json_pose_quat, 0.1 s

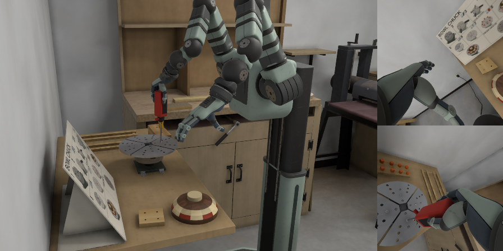R 408 -170 295, -1 0 -100, 50 -86 0, 36, tips 12 15 104, 18 63 105, 3 64 105, -11 64 103. L 416 352 318, -1 1 -100, -98 -18 1, 81, tips 13 31 88, 18 -110 90, 4 -111 90, -11 -111 88. Base. Camera 734 1201 654, -30 -90 -32, -95 31 1
{"right": {"position": [0.408, -0.170, 0.295], "rotation": [0.000, 0.966, 0.260, -0.004], "gripper": 0.036, "thumb": [0.012, 0.015, 0.104], "index": [0.018, 0.063, 0.105], "middle": [0.003, 0.064, 0.105], "ring": [-0.011, 0.064, 0.103]}, "left": {"position": [0.416, 0.352, 0.318], "rotation": [0.000, -0.768, 0.641, 0.004], "gripper": 0.081, "thumb": [0.013, 0.031, 0.088], "index": [0.018, -0.110, 0.090], "middle": [0.004, -0.111, 0.090], "ring": [-0.011, -0.111, 0.088]}, "base": [0.000, 0.000, 0.000]}

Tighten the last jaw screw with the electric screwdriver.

{"right": {"position": [0.407, -0.170, 0.292], "gripper": 0.021, "thumb": [0.013, 0.043, 0.095], "index": [0.017, 0.047, 0.101], "middle": [0.004, 0.057, 0.102], "ring": [-0.010, 0.057, 0.102]}, "left": {"rotation": [0.001, -0.768, 0.641, 0.004], "index": [0.018, -0.111, 0.090], "middle": [0.004, -0.110, 0.091]}}
